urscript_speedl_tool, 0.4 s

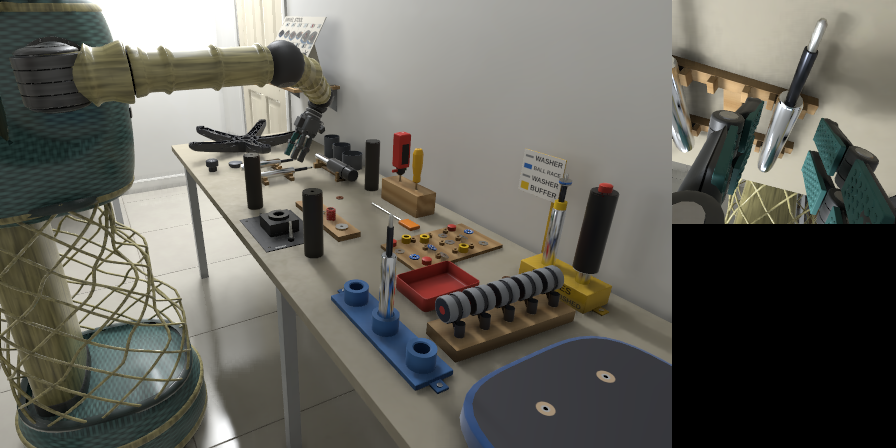R -153 471 1656, -44 86 -25, 49 0 -87, 46. Base. Camera 561, 0 42 91, 100 0 0

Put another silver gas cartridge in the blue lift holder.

speedl(in_tool([-0.069, 0.001, 0.101, 0.00, 0.00, 0.00]), a=5)
rq_move(151)
set_base([0.000, 0.000, 0.000])
